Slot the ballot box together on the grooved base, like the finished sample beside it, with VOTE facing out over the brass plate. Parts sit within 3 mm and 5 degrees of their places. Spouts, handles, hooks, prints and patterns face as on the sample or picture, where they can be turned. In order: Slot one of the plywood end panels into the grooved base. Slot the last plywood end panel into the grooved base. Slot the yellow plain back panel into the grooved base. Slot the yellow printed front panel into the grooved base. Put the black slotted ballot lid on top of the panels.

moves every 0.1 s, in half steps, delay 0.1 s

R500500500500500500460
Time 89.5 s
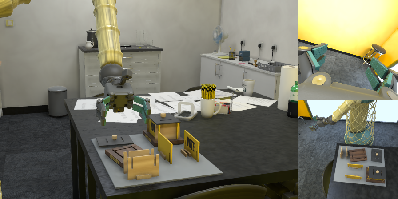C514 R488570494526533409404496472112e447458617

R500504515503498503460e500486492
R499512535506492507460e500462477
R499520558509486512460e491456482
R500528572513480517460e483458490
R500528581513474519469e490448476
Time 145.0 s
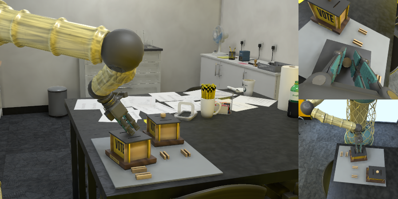C514 R486617620555578531549500413024e485525497

hold
hold
hold
hold
hold
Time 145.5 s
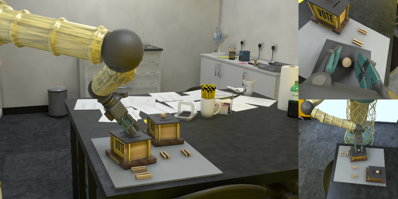C514 R487617620555578531549500413049e485525497

R491482496
R483462492
R476442488e497476482
R471426485e496472476
R471420485e496468476
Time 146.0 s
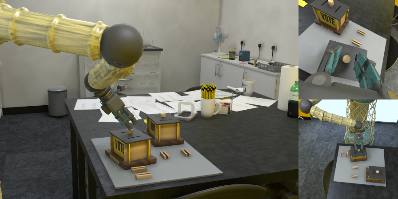C514 R482606618555578531549500413049e484520493

R471426485e497466480
R476436488e496472486
R483452492e497482488
R491474496
R496490499
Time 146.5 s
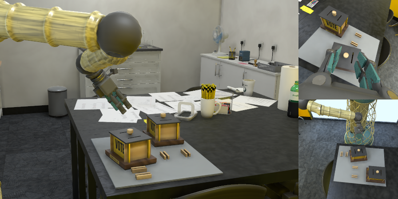C514 R476591615555578531549500413049e484514489

hold
hold
hold
hold
hold
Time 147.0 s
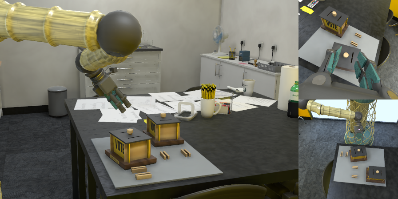C514 R476591615555578531549500413049e484514489

hold
hold
hold
hold
hold
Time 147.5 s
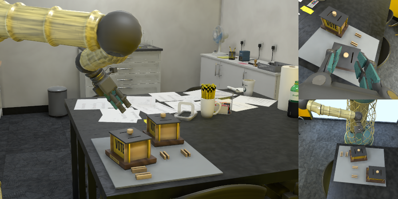C514 R476591615555578531549500413049e484514489

hold
hold
hold
hold
hold
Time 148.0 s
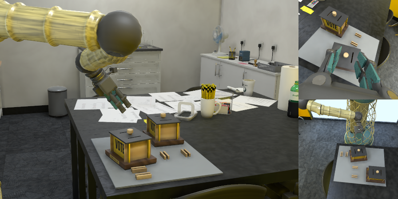C514 R476591615555578531549500413049e484514489

hold
